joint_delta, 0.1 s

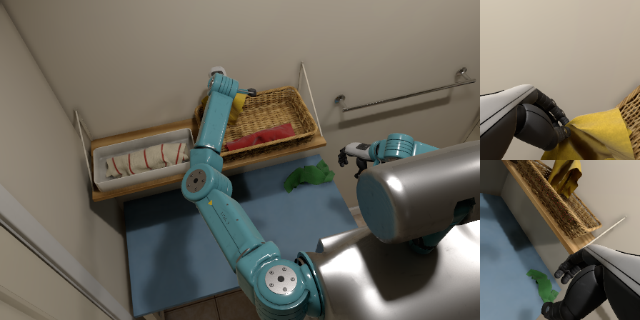R joints 40 44 -52 125 35 -80 44, 417 -153 433, 0 0 -100, 95 33 0, 44, tips 15 17 124, 21 76 125, 4 77 125. L joints 79 19 -58 54 37 -56 32, 726 195 597, 33 0 -94, -94 2 -33, 0, tips 16 -42 122, 22 -57 124, 3 -56 124. Torso joints 603. Base. Camera -164 346 1386, 60 -14 -79, -27 -96 -3

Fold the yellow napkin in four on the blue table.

R500500500500500500500501t500500500i500500500m500500500 L495499500490502508494500t504470483i498522490m501509495 B500500500
